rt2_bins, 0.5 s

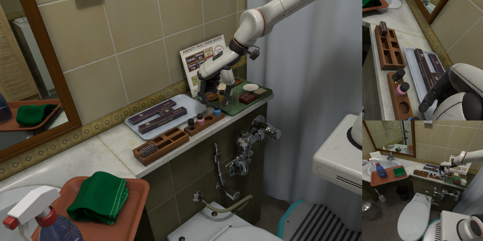R 525 209 67, 0 -1 -100, 79 62 0, 19, tips 21 38 176, 21 96 178, 9 62 102, -14 58 92, -31 56 81. Base. Camera -34 878 577, 63 -55 -55, -71 -69 -12

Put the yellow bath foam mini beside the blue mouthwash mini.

0 150 82 166 129 129 127 220 128 128 128 128 128 128 128 128 130 128 128 128 128 128 130 128 128 128
